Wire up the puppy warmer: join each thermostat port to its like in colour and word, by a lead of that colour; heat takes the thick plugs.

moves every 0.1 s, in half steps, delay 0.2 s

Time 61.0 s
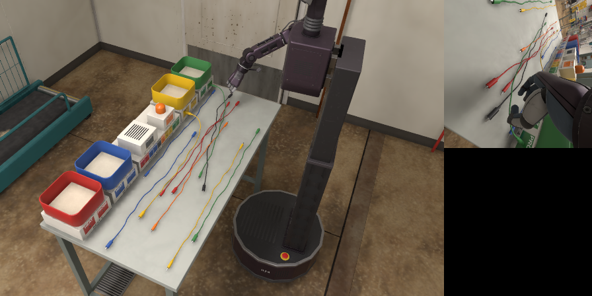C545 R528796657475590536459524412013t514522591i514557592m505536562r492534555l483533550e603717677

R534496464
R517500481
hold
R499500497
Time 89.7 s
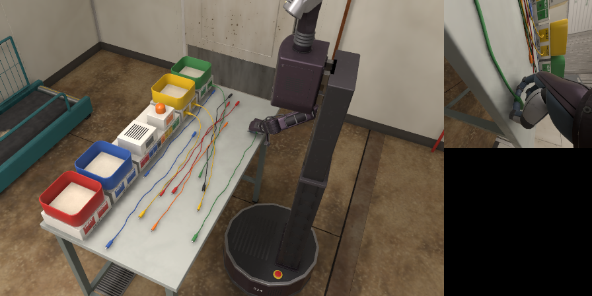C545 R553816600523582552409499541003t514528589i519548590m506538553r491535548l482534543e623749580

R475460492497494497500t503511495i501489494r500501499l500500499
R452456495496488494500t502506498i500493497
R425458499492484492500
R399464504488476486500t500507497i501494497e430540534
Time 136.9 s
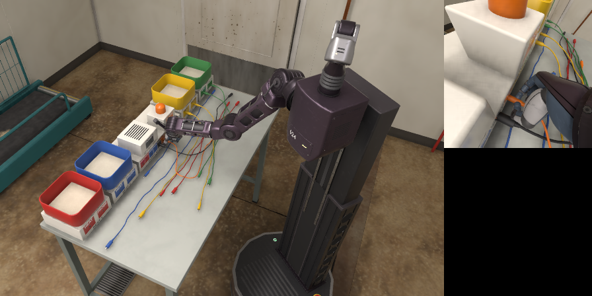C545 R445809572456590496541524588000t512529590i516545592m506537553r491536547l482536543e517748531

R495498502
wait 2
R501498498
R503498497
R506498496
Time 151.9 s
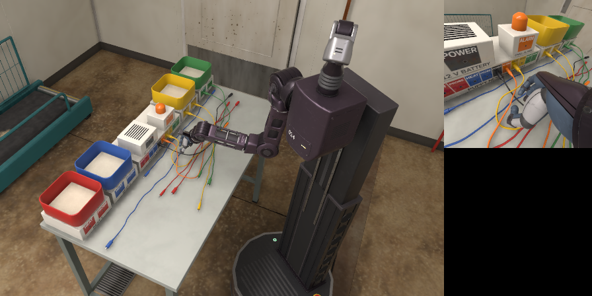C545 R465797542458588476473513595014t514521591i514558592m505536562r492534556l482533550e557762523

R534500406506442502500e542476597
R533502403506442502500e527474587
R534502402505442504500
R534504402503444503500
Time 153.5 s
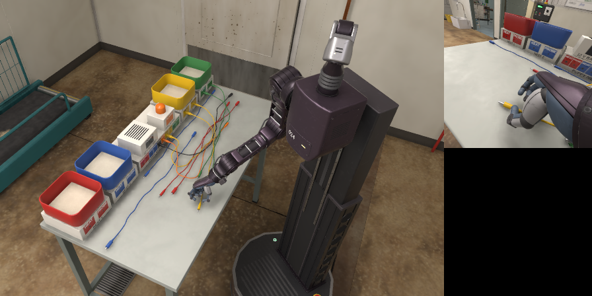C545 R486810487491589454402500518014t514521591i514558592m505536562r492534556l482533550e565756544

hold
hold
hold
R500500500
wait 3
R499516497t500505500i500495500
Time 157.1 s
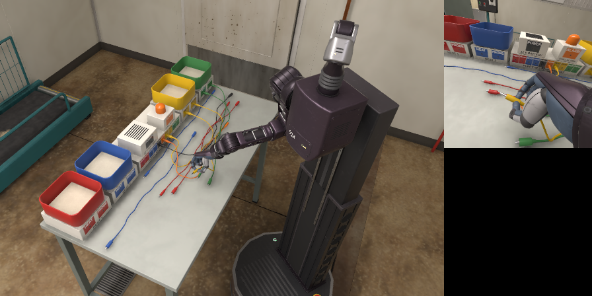C545 R481794519466586462429504571000t515528590i516545592m505538553r491536547l482535543e575754546

R483500595495556496500t502514492i503487491e480508490
R480500596495558496500t502516491i503486490e475514481
R478502599494558493500
R476502600492558492500
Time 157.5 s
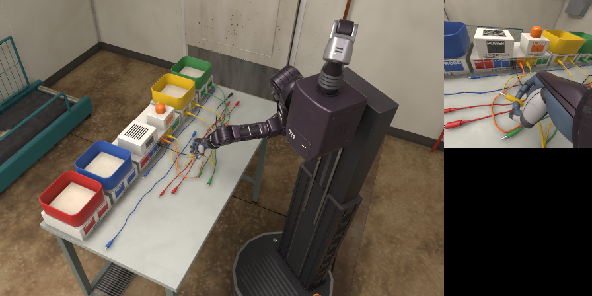C545 R477793539456586473461508592000t515528590i516545592m505538552r491536547l482535543e572755545

R475508602492556492500
R474516604492556492500
R472528603490556492500
R472538599488554493500
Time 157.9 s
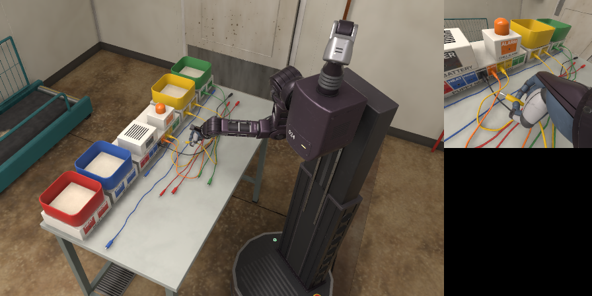C545 R472795560452587486499515599000t515529590i516545592m505538552r491536547l482535543e562757542

R470546589487548495500
R466546577491540496500
R466544557494530498500
R465536537496520498500
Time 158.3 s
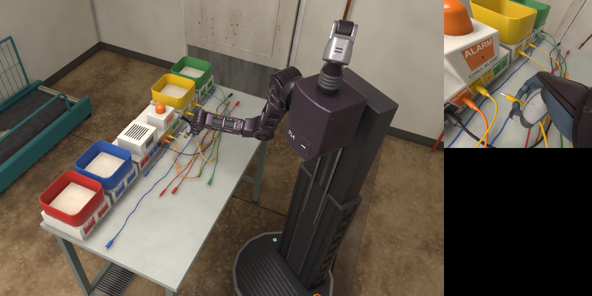C545 R466804578453588494531523592000t515529590i516545592m505538552r491536547l482535543e546756541

R470526520498512499500
R478516511
R490508504502502501500
R497502501t502512494i502489493
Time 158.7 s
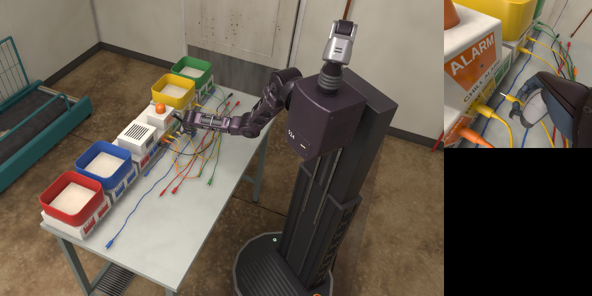C545 R460810584453588497541525588000t515529590i516545592m505538552r491536547l482535543e535754542

Rt501507496i501493496l500500499
hold
hold
hold
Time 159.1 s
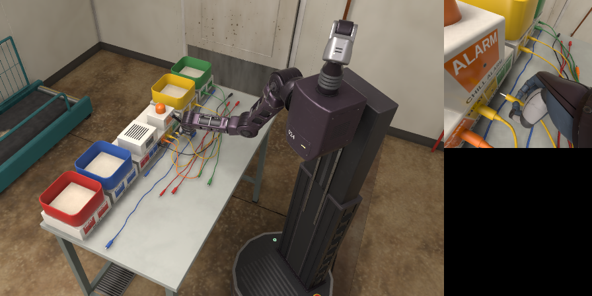C545 R460810584453588498541524588001t515528590i516545592m505538552r491536547l482535542e534753542

R494498500499500497500
R488498504
R485498505
R487500505
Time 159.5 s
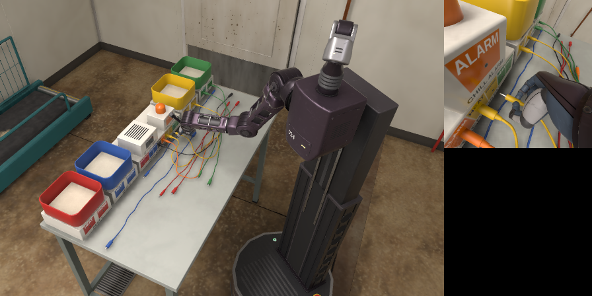C545 R459810585454589497541524588001t515528590i516545592m505538552r491536547l481535542e532753542

R490498504500498500500
R490498502
R493498501
R492498503
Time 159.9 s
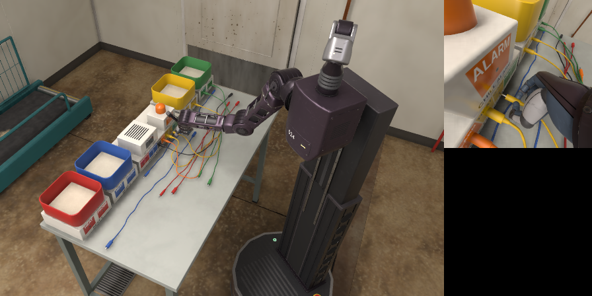C545 R456810586454589497541524588001t515528590i516545592m505538552r491536547l481535542e530751542

R495498502
hold
Rt502509496l500500501
Rt502511495i502491494
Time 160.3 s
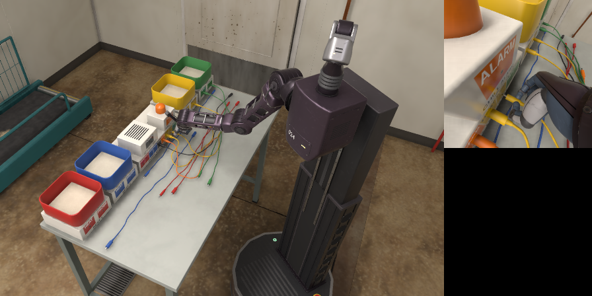C545 R455810586454589497541524588001t514528590i516545592m505538552r491536547l481535542e528751543

Rt502512494i502490493
R496496500497500497500t503517490i504485489
R488494502496498490500t503520488i504482486
R481492503495496487500t503521487i504481485
R479496504t504522486i505480485
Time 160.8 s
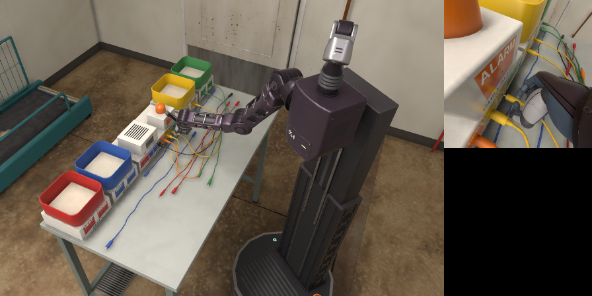C545 R455810587455589496541525588001t515528590i516545592m505538552r491536547l481535543e526749543

R479496504i505480484
R476496505
R479496504
hold
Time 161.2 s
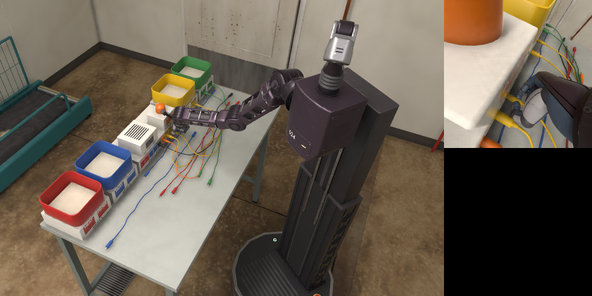C545 R453810587460592493541524588000t514529590i516545592m505538552r491536547l481535543e521746544

R486496503
R490498502
R493498501
R493498501
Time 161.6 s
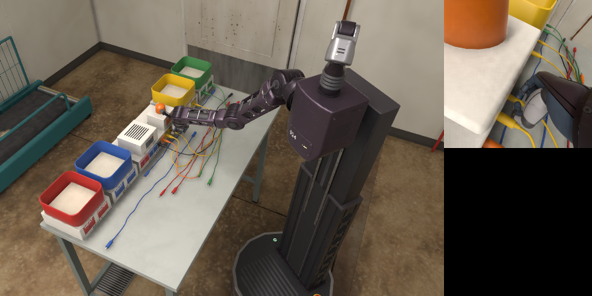C545 R452809587460592493541524588000t512530590i516546592m505538552r491536547l481535543e520746544

hold
hold
R498498499
R502498496
R503498497
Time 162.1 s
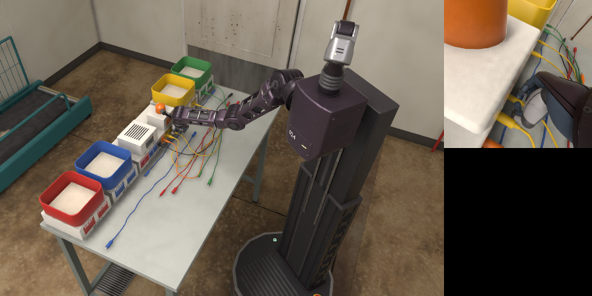C545 R452809587460591493541524588000t512529590i516546592m505538552r491536547l481535543e521746544

hold
hold
Rt503517490i504484488
R499498497t501506497i501494497
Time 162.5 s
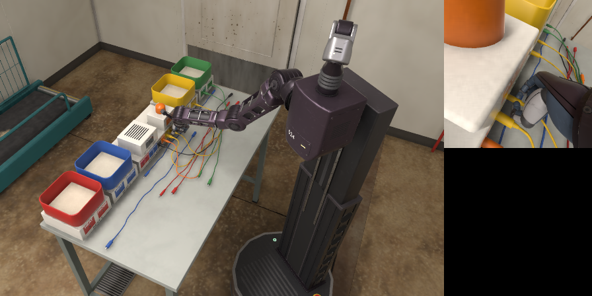C545 R453809587460591493541524588000t514529590i516545592m505538552r491536547l481535543e522747544

Rt500499500i500501500
Rt500497500i500503500
Rt500495500i499504500
Rt500487501i498514499m500499504r500499504l501498502
R501500498t500491501m500498506r500499503l500499502
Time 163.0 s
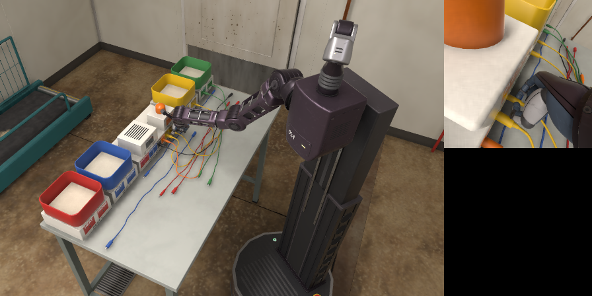C545 R453809587460591493541524588004t513527590i515548592m505538553r491536547l481535543e522747544

Rt500496500i499507499m500498506r500498505l501499504
R503498499t501501500m500500505r500500503
R506492496t501501499m500501504r500501503
R509482493r500500502l500500501
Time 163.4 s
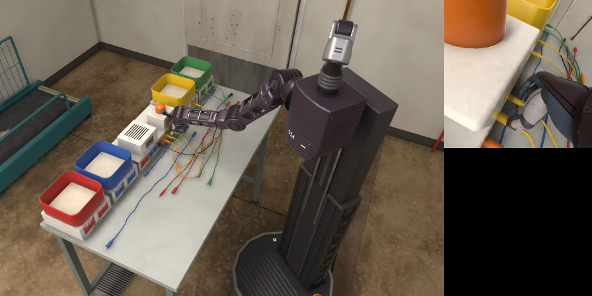C545 R452809587460591493541524588018t513518591i514560592m505536559r491534551l482534546e522747544

R518470483500494500500t500501500r500500502l500500501
R525462471502484501500l500500501
R535462452504470500500r500500501l500500501e576530503
R540466434508458501500r500499501l500500501e589528504
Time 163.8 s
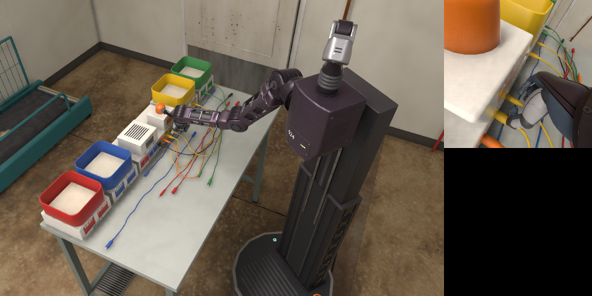C545 R455805585460591492538524589017t514519590i514560591m505537562r492535554l482534548e529750544

R545472423507448503500
R545478417507442503500
R545484412507438505500
R543490412508438506500
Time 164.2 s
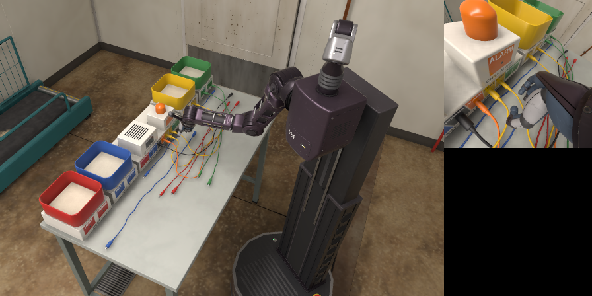C545 R462799573462591485511520597016t514520591i514560591m505537562r492534555l482533549e547755544

R543496412506440507500e583494519
R543498412506440507500e576488525
R542500414506440507500e568482528
R541500415503440508500
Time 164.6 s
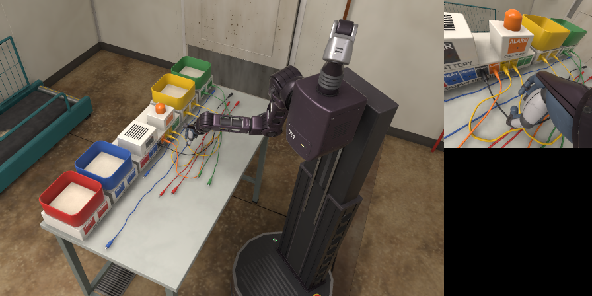C545 R471797556467591475470515594016t514520591i514560591m505537562r492534555l482534549e563755547

R541500415503442508500
R541502415502442510500
R541506417501442509500
R540514419501444509500
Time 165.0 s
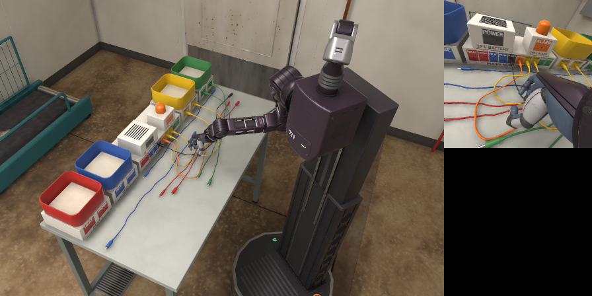C545 R480797539474590467435509576016t514520591i514560591m505537562r492534555l482534549e574751552

R537526420499444508500e510476534
R537538422499448508500e498480532
R533544429500452506500e487486527
R531544435498456506500
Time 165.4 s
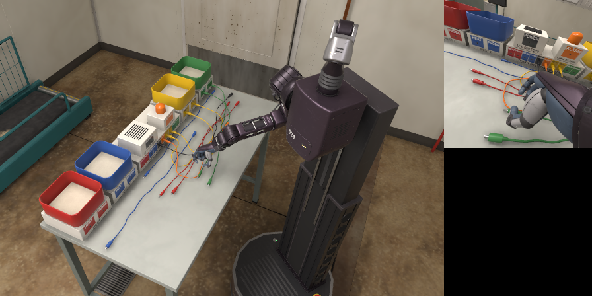C545 R489802521484589458409503542016t514520591i514560591m505537562r492534555l482534549e577747558

R522534451498466506500
R516524467498478504500
R507512483499488502500
hold
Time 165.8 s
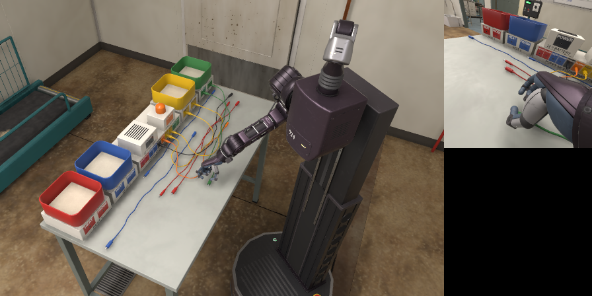C545 R494808512490588454402500521016t514520591i514560591m505537562r492534555l482534549e575746560

hold
hold
hold
R505494509
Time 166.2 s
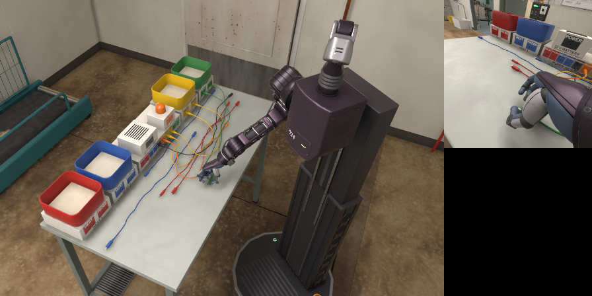C545 R494809510492588453401500517016t514520591i514560591m505537562r492534555l482534549e574746560

R511490520
R515486526
R514488523
R509492515
hold
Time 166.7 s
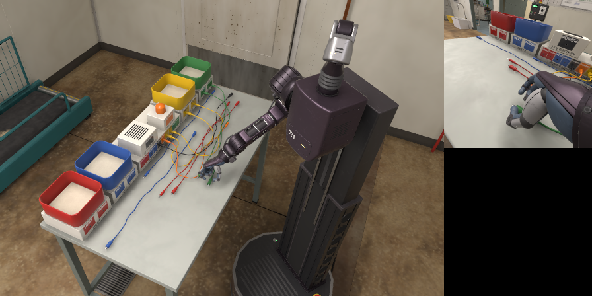C545 R497807515492588453401500517016t514520591i514560591m505537562r492534555l482534549e576742564

hold
R499500497
hold
R499502502501504498500t500505500i500495500l501499501
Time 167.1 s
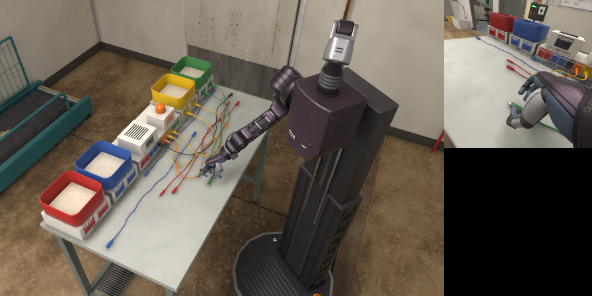C545 R497807516492588453401500517016t514520591i514560591m505537562r492534555l482534549e576741565

R496506509501512498500
R495516513503518499500i500495500
R495532511502518501500i500495500
R497542507500514500500i500495500
R498548504500508500500t500502500i500495500
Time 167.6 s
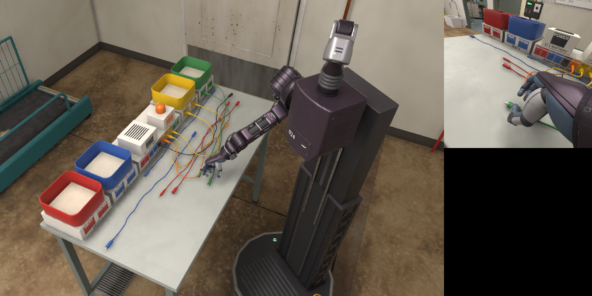C545 R496810518488588455404500527008t514525591i515554592m505537562r492534555l482533550e579744560

R497538501t501503500i501495500
R500522500i501495500
Rt500499500i500499500
Rt500503498i501496497m500500499r500500499l500500499
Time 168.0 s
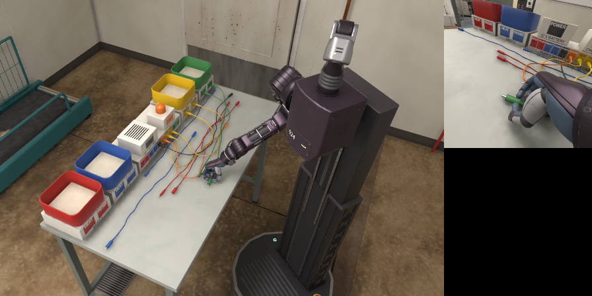C545 R496817519486588455405500530005t515526591i515549592m505537562r492534555l482533550e579747556

Rt500508496i501492495m500500497r500500497l500500498
Rt500512494i502489493
R499502497t500511495i502490494m500500497l501500498
Rt501512495i502489494m500500497r500500498l501501498
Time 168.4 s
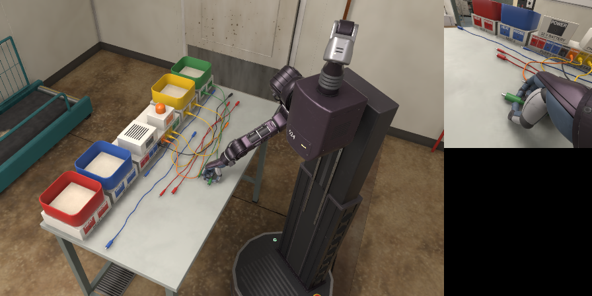C545 R496817519486588455405500530003t515527590i515548591m505537560r492534553l482533549e579747556

Rt501511496i501489495r500500498
Rm500500497r500500498l500500498
hold
R501500498t502513494i503488493m500500498r500500498l500500498
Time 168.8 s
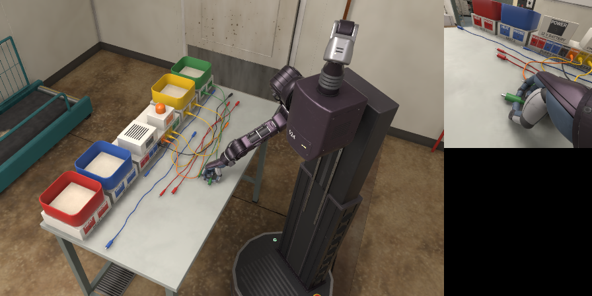C545 R496817519486588455405500530003t515527590i515547591m505537557r492534551l483533546e579747556

R500494500t502516492i503486491m500500498r500500498
R501486503
R500470511500504500500t502517491i503485490m500501498r500501498l500501499
R498456521501510498500
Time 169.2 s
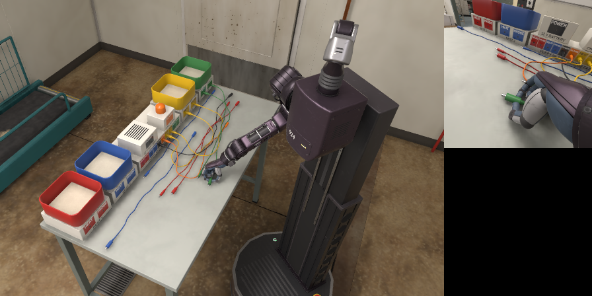C545 R496816519486588455405500530003t515527590i515547591m506537554r492534549l482533544e579747556

R492448536499520497500
R484446550500530496500
R476450564498544495500
R469456574499554493500e508510482
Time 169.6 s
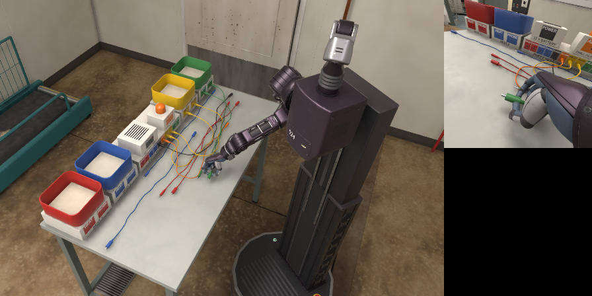C545 R495808525483588456408502539003t514527590i516547591m505538552r492535547l482534543e583744558

R467468579496558494500i503484490r499501499l500501499
R467476579496558494500
R467488579494558493500
R467494579494560493500
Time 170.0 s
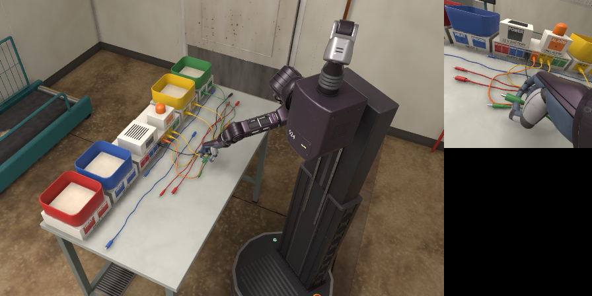C545 R488800542472588463430507571003t514527590i516547591m505538552r491535547l482535543e583747554

R467498579495560496500
R468500578495558496500e449528470
R467500579495558496500e440524477
R465500579494560498500e431522483
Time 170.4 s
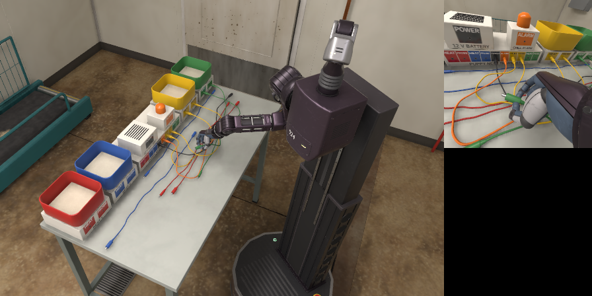C545 R483799556463588471459513591003t514527590i515547592m505538552r491535547l482535542e575753547

R465504579492560499500e426518480
R466510577494558500500e420514484
R467516575494556500500
R466522572494554500500
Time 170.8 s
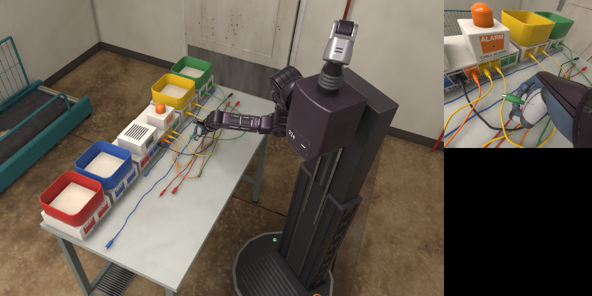C545 R476799573455588483498519598003t514527590i515547592m505538552r491535547l482535542e561756544

R463526563496546500500
R463530552496538500500
R463530537497526501500
R468526526500516500500
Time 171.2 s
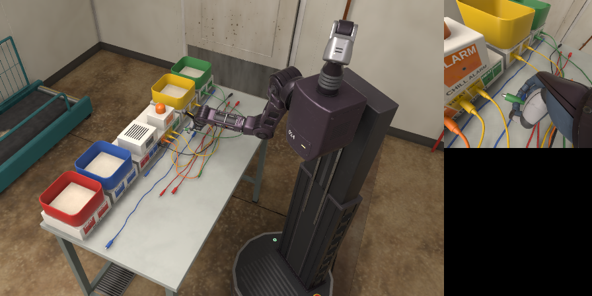C545 R469804587451587495531523592003t514527590i515547592m505538552r491535547l482535542e545756543

R477520514502508501500
R484512507500504500500
hold
hold
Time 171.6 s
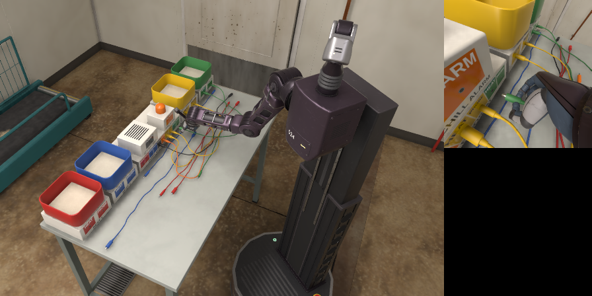C545 R463810592451587499541524588003t514527590i515547592m505538552r491535547l482535542e536753543

hold
hold
R501500498
R498500499502500501500
R492502503501500503500
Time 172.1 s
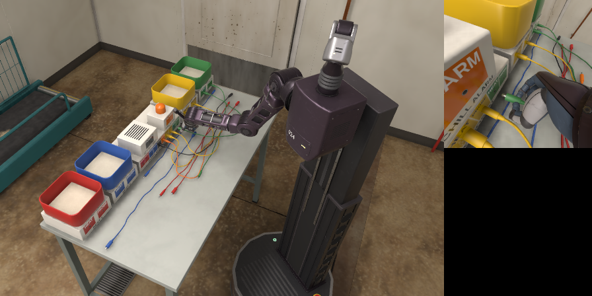C545 R462810592451587499541524588003t514527590i515547592m505538552r491535547l482535542e535753543

R490502504
R489500506
R487498505
R490498504
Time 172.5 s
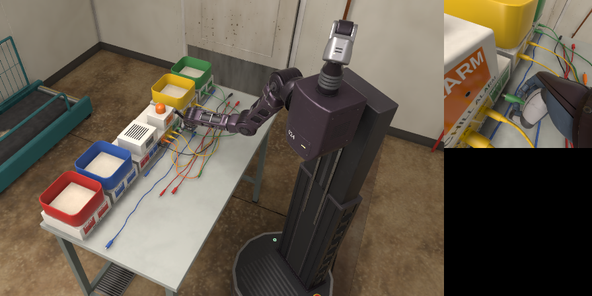C545 R460810593450587499541524588003t514527590i515547592m505538552r491535547l482535542e533752544

R493498501
R493498501
hold
R496498500
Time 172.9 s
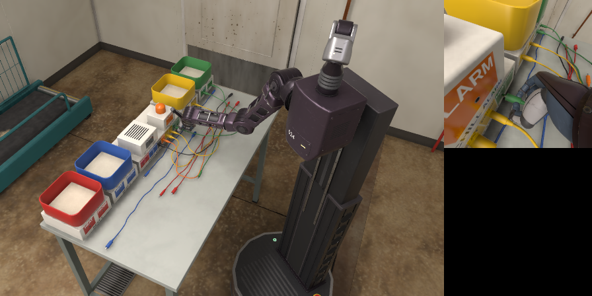C545 R459810594450587499541524588003t514527590i515547592m505538552r491535547l482535542e531751544

hold
hold
hold
R487496499499500497500t504519490i504482487r500501500
R478496500498498495500
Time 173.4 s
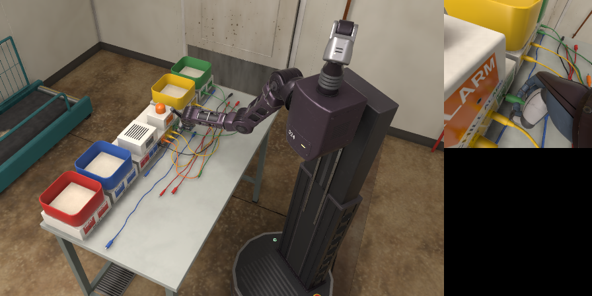C545 R458810595450587499541524588003t514528590i515547592m505538552r491535547l482535542e530751544

R471494503498498495500
R470494505t505519490
hold
hold
